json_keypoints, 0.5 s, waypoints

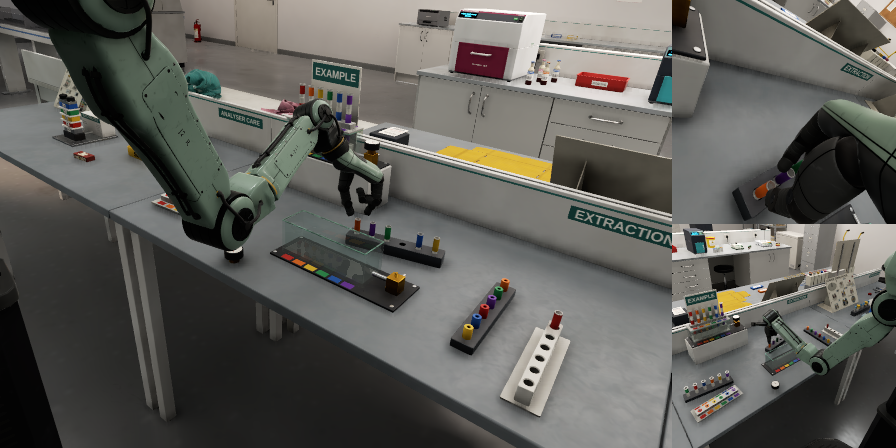R 673 141 95, 0 0 -100, 84 -54 0, 12, tips 19 35 149, 20 78 150, 8 53 89, -13 48 80. Base. Camera -92 -591 587, 61 65 -45, 75 -66 5
{"arm": {"points": [673.3, 141.2, 214.6, 660.1, 149.2, 94.5, 686.7, 132.1, 94.6], "thumb": [19.1, 34.6, 149.1], "index": [20.4, 78.1, 150.4], "middle": [8.3, 52.6, 89.3], "ring": [-13.4, 48.1, 79.8]}, "base": [0.0, 0.0, 0.000]}

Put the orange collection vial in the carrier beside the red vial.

{"arm": {"points": [672.9, 140.7, 194.1, 659.3, 149.0, 74.2, 685.1, 132.4, 74.1], "thumb": [19.1, 36.0, 149.2], "index": [20.3, 76.6, 150.4], "middle": [8.3, 52.7, 89.5], "ring": [-13.3, 48.1, 79.9]}, "base": [0.3, 0.0, 0.000]}
